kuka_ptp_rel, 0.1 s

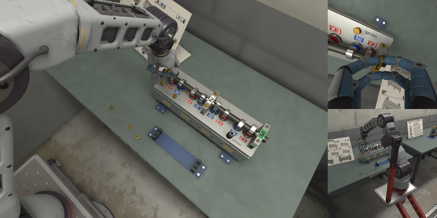R joints -2 32 93 6 44 -117, 886 38 1058, 18 8 -98, -42 91 0, 7, tips 18 -12 130, 18 11 130, -18 5 129, -18 -5 129. Torso joints 470. Base. Camera 558 -249 1639, 32 28 -91, 65 -76 -1

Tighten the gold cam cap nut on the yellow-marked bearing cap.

PTP_REL {A1 -0.56, A2 0.01, A3 0.05, A4 -3.23, A5 -0.18, A6 13.29}
GRIP(0.0)
